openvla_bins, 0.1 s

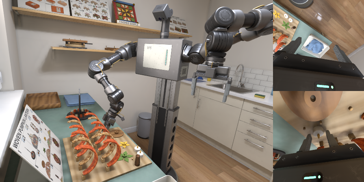R -228 278 1075, -45 89 7, 38 26 -88, 49. L 290 18 630, -7 96 25, 79 21 -57, 110. Base. Camera 598, 7 -96 -25

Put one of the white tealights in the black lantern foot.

128 130 128 128 128 128 113 128 128 128 128 128 128 255 128 128 128
